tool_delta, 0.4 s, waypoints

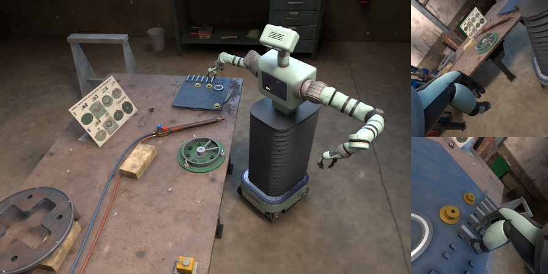R -36 1305 2133, 0 100 -1, -98 0 22, 18, tips 12 24 105, 17 55 105, 3 55 105. L 491 1118 998, 0 100 0, 98 0 -21, 19, tips 13 -24 104, 18 -56 106, 3 -55 105. Base. Camera 1361, -4 67 74, 100 7 0

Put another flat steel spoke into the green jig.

R500499510500500500486t500507500i500493500m500493500 L499500501500501501501t500501500i500500500m500500500 B500500500
